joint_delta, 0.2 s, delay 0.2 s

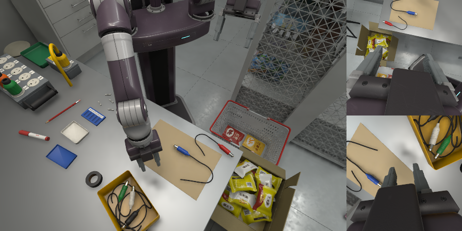R joints 7 53 11 65 4 37 -9, 629 -245 102, 24 2 -97, 0 -100 -2, 39. L joints 6 -6 8 129 51 36 -98, 405 125 318, 42 -41 -81, -78 -62 -9, 94. Torso joints 763. Camera 861 -243 693, -53 19 -83, 34 94 -1

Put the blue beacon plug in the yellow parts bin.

R415430558592576441283500 L500499500500500500500500
